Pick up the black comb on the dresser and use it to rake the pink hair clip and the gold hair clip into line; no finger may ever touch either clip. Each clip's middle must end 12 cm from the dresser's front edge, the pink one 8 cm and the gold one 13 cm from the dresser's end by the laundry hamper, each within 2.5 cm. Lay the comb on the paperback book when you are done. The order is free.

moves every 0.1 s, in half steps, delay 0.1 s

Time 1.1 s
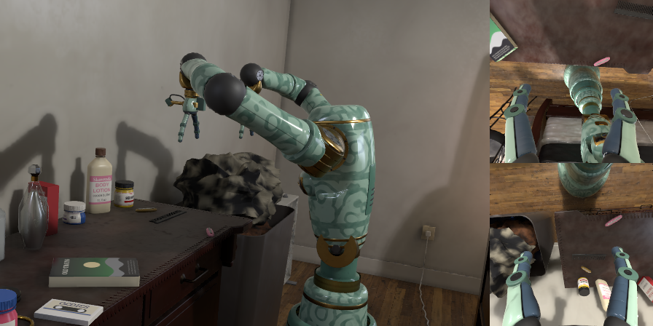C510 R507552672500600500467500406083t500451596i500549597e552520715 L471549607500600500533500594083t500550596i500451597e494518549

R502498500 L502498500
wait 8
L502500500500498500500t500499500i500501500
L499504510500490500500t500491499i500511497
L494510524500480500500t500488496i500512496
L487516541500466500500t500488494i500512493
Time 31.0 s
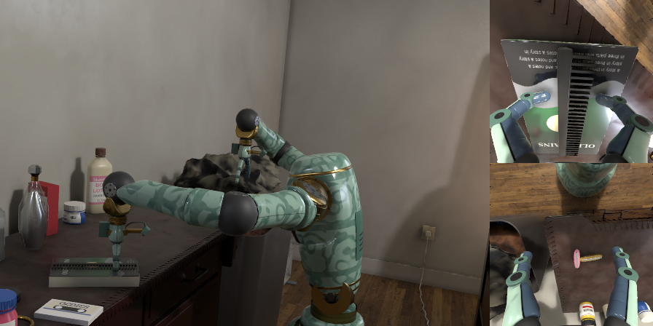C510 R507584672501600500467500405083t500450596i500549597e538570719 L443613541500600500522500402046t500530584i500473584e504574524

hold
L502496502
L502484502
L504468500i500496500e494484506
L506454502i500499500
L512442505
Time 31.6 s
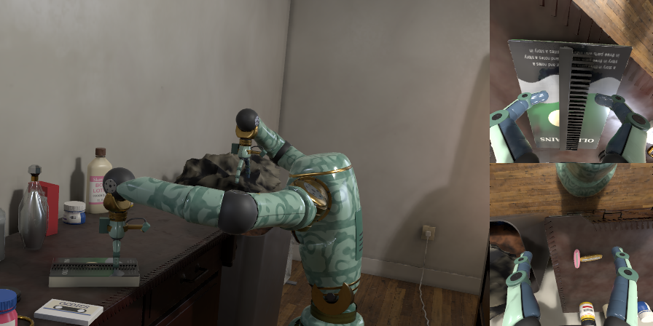C510 R507584672501600500467500405083t500450596i500549597e538570719 L443610541500600500522500402045t500528584i500473585e504572524

L527434512i500501500
L543432517
L552432521
L549438519
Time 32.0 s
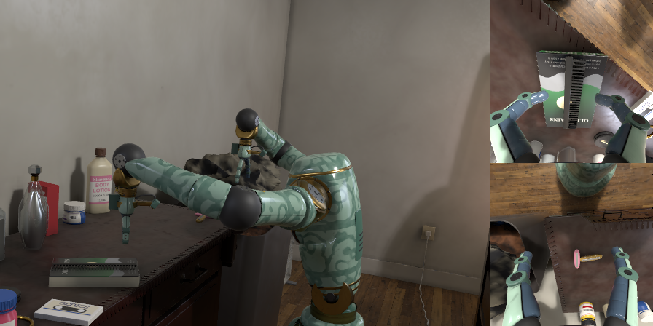C510 R507584672501600500467500405083t500450596i500549597e538570719 L449597544500600500522500402044t500528584i500473585e506571523

L539452515
L529466512
L517482507
L506494502
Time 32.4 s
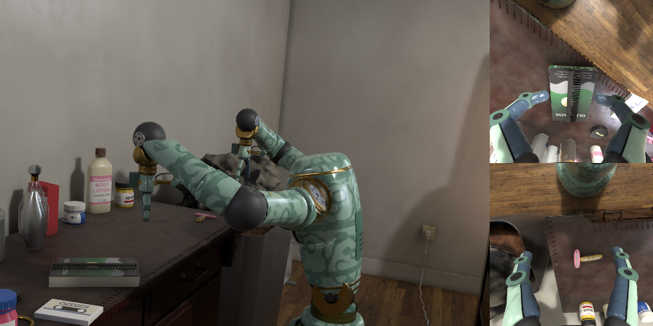C510 R507584672501600500467500405083t500450596i500549597e538570719 L457586547500600500522500402044t500528584i500473585e509570522

hold
hold
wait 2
L502498504
L502498506
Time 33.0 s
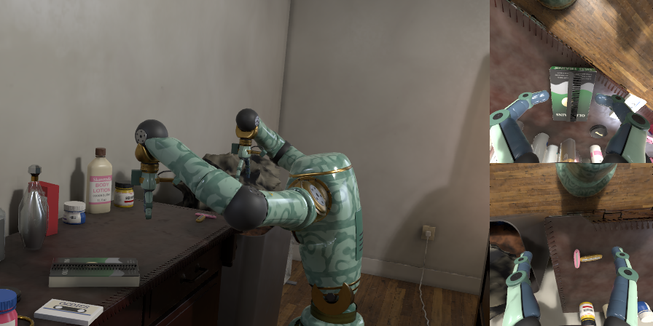C510 R507584672501600500467500405083t500450596i500549597e538570719 L457586547500600500522500402044t500528584i500473585e509570522

hold
hold
hold
hold
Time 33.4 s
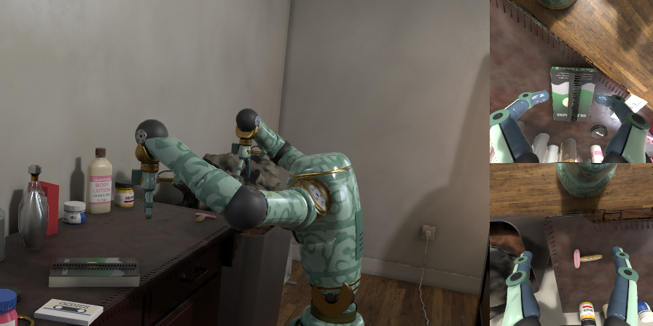C510 R507584672501600500467500405083t500450596i500549597e538570719 L457586547500600500522500402044t500528584i500473585e508570522

hold
hold
hold
hold
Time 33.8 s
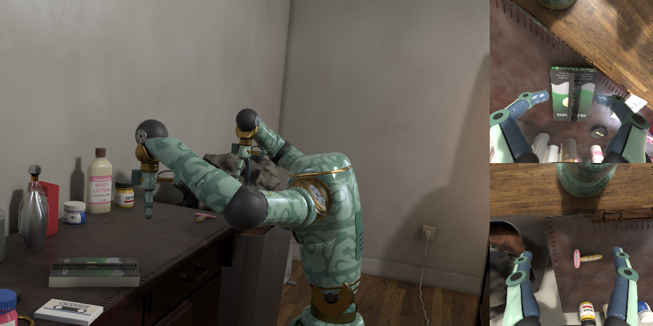C510 R507584672501600500467500405083t500450596i500549597e538570719 L457586547500600500522500402044t500528584i500473585e508570522

hold
hold
hold
hold
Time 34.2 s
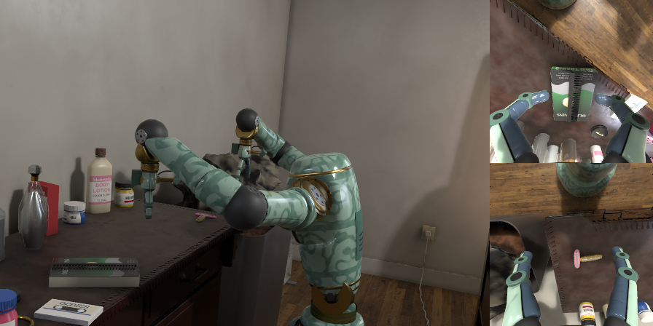C510 R507584672501600500467500405083t500450596i500549597e538570719 L457586547500600500522500402044t500528584i500473585e508570522

done
